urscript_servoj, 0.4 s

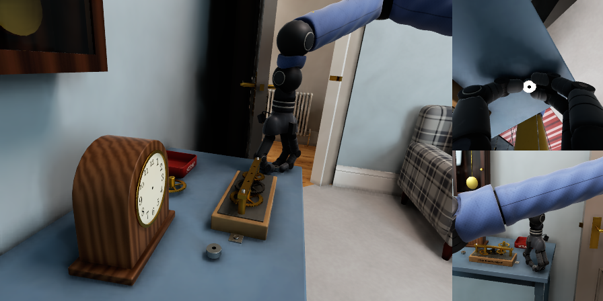R joints 120 53 -130 126 -68 5 -82, 600 -330 3, 0 0 -100, -49 -87 0, 11, tips 0 -18 158, 15 15 160, -15 16 160. Torso joints 540. Base. Camera 443 401 299, 38 -87 -32, -91 -42 7
servoj([2.0954, 0.9270, -2.2746, 2.2073, -1.1793, 0.0837, -1.4365])
rq_move(237)
set_thumb([0.000, -0.018, 0.158])
set_index([0.015, 0.015, 0.160])
set_middle([-0.015, 0.016, 0.160])
set_torso([0.540])
set_base([0.000, 0.000, 0.0000])

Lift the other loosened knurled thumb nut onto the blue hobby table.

rq_move(221)
set_thumb([0.000, -0.023, 0.158])
set_index([0.015, 0.021, 0.160])
set_middle([-0.015, 0.021, 0.160])
set_base([0.000, 0.000, 0.0002])
